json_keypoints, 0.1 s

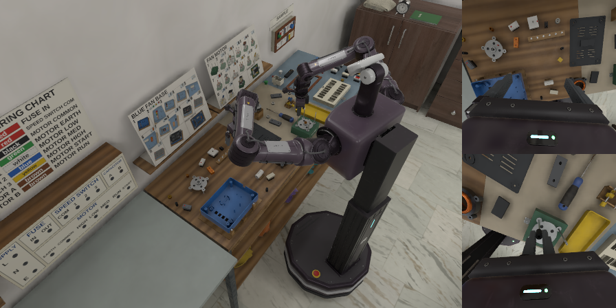R 495 -138 157, 0 0 -100, 71 -71 0, 12. L 462 312 283, 20 0 -98, 0 -100 0, 110. Base. Camera -448 941 1440, 55 -35 -76, -59 -80 -6
{"right": {"points": [495.0, -137.9, 277.0, 483.2, -126.1, 157.1, 506.2, -149.0, 156.9]}, "left": {"points": [437.5, 312.0, 400.5, 462.0, 246.9, 283.1, 462.1, 376.9, 283.0]}, "base": [0.0, 0.0, 0.000]}

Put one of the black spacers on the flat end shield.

{"right": {"points": [494.7, -137.7, 271.5, 487.3, -130.3, 151.5, 501.5, -144.4, 151.4]}, "left": {"points": [437.6, 312.0, 400.4, 462.1, 247.0, 283.0, 462.1, 377.0, 283.0]}}
